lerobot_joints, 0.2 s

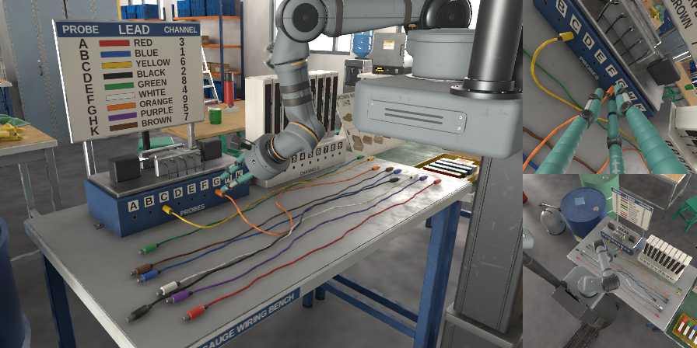R joints 51 -106 84 109 63 -74 121, 554 125 93, 80 9 -59, 59 7 81, 27. Torso joints 978. Base. Camera -257 768 480, 69 -65 -33, -69 -73 0
{"j1.pos": 51.4, "j2.pos": -105.5, "j3.pos": 83.5, "j4.pos": 109.2, "j5.pos": 62.6, "j6.pos": -73.8, "j7.pos": 121.2, "grip.pos": 21, "t1.pos": 977.7, "forward.pos": 0.0, "left.pos": 0.0, "turn_left.pos": 0.0}

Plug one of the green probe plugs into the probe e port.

{"j1.pos": 56.5, "j2.pos": -105.0, "j3.pos": 81.7, "j4.pos": 114.0, "j5.pos": 48.7, "j6.pos": -79.6, "j7.pos": 121.4, "grip.pos": 21, "t1.pos": 977.7, "forward.pos": 0.0, "left.pos": 0.0, "turn_left.pos": 0.0}
